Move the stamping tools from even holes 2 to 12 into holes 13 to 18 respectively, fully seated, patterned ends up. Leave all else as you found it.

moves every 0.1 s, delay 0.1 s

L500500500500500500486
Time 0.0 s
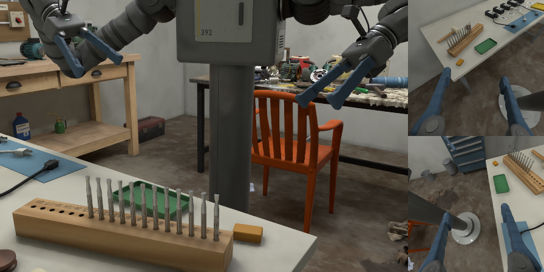C517 R434535491568566468449511415124e387542578 L555545433427563474483520596124e662476501

L496500496500501500500
L490501490501502499472
L479502479503504498500
L469503468504505497461
L460504458504506497500
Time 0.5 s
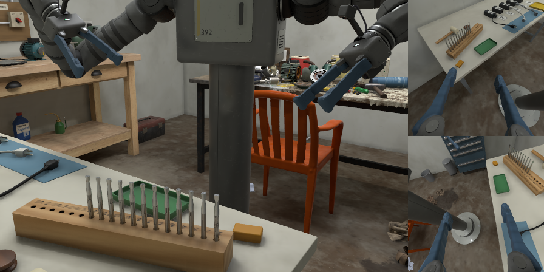C517 R434535491568566468449511415124e387542578 L551546429427564477486519597088e661480497

L455504452504506496485
L453504450504506496500e448580436
L451504449504506496485
L450504449504507496500
L449504450504507496485
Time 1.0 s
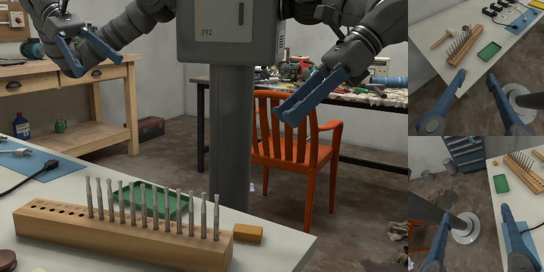C517 R434535491568567468449511415124e387542578 L534547410428568488496513599053e647511474

L449504450504507496500
L449503450504507496484
L450504449503507496500
L450505449503506496500
L452510452503506496500
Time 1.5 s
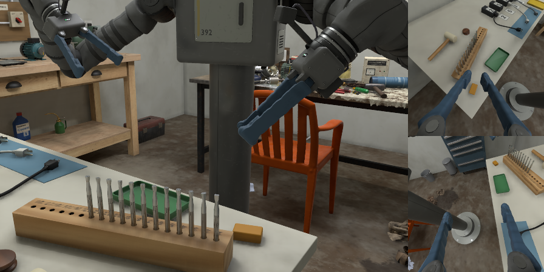C517 R434535491568567468449511415124e387542578 L514549390431572500507506600025e617520452

L455517455503506496500
L465523465503506496500
L477527477502504496500
L488522487
L496515493
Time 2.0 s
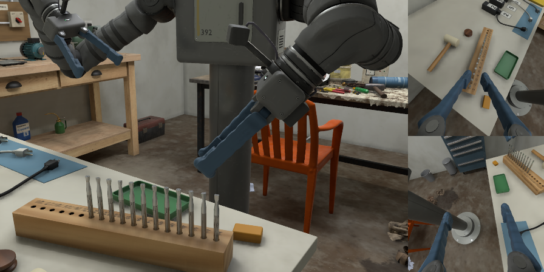C517 R434535491568567468449511415124e387542578 L499556375435575511515500599025e585516441

L499506496499500500500
hold
hold
L500500500
L500502500
L499509499
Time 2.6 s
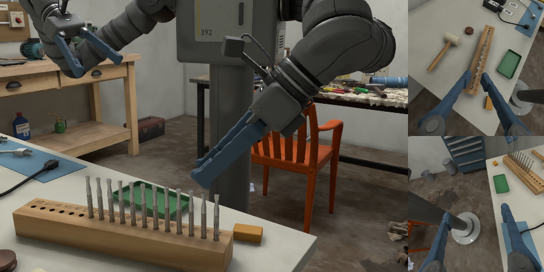C517 R434535491568566468449511415124e387542578 L498559374435575510516500599025e581516440

L499518499
L499532499
L499543499
L499548500500501499500
L499544500
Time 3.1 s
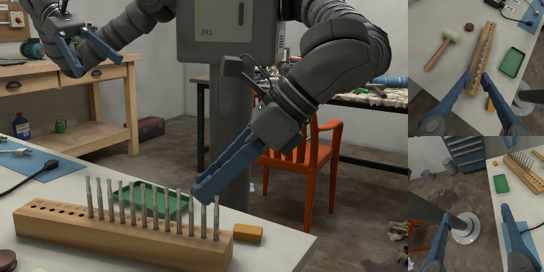C517 R434535491568566468449511415124e387542578 L498569374435575510516500599025e578521442

L500535500
L501525500
L500514500
L500507500
hold
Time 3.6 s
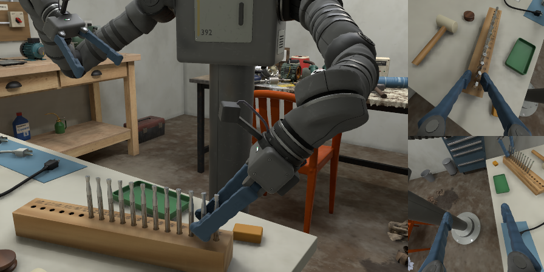C517 R434535491568566468449511415124e387542578 L498580374435576511517500599025e574523443

L501501500500499500475
hold
L500500500
L500500500500500500500
hold
